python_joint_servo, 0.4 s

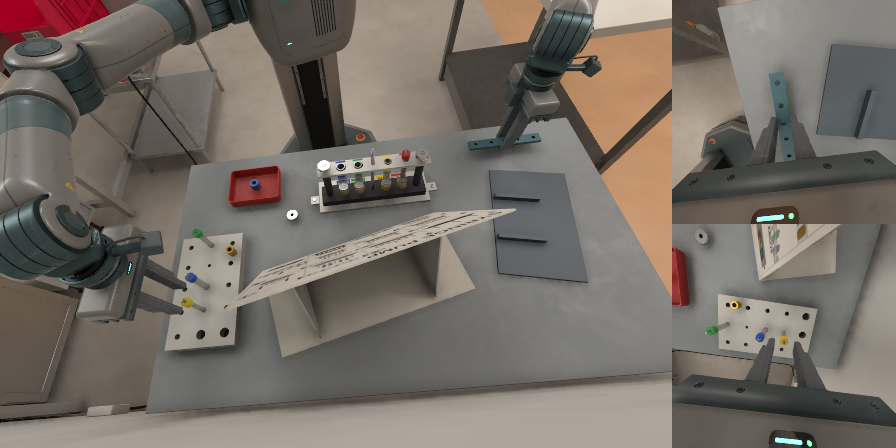R joints 109 39 -109 52 -74 93 -64, 748 -447 136, 0 0 -100, 97 -25 0, 34. L joints 96 55 -94 103 94 -90 -57, 595 349 37, -1 0 -100, 97 -25 -1, 23. Torso joints 574. Camera 992 -161 659, -47 6 -88, 32 94 -10
right.servo_j([1.895, 0.678, -1.908, 0.914, -1.294, 1.622, -1.115])
right.gripper.move(0.034)
left.servo_j([1.679, 0.966, -1.644, 1.792, 1.634, -1.574, -0.999])
left.gripper.move(0.023)
torso.move(0.574)

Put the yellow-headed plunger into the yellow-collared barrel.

right.servo_j([1.858, 0.693, -1.908, 0.947, -1.304, 1.577, -1.098])
left.gripper.move(0.013)
